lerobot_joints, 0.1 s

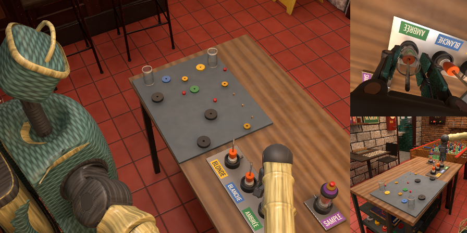R joints 125 85 54 128 -89 -87 56, 523 -442 948, 1 0 -100, 24 97 0, 44. Torso joints 625. Base. Camera -52 -792 2124, 37 54 -76, 77 -63 -7
{"j1.pos": 125.5, "j2.pos": 85.1, "j3.pos": 53.8, "j4.pos": 128.4, "j5.pos": -88.7, "j6.pos": -87.5, "j7.pos": 56.2, "grip.pos": 39, "t1.pos": 625.3, "forward.pos": 0.0, "left.pos": 0.0, "turn_left.pos": 0.0}

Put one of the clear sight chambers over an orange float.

{"j1.pos": 125.2, "j2.pos": 85.0, "j3.pos": 53.6, "j4.pos": 128.3, "j5.pos": -88.7, "j6.pos": -87.2, "j7.pos": 56.2, "grip.pos": 30, "t1.pos": 625.0, "forward.pos": 0.0, "left.pos": 0.0, "turn_left.pos": 0.0}
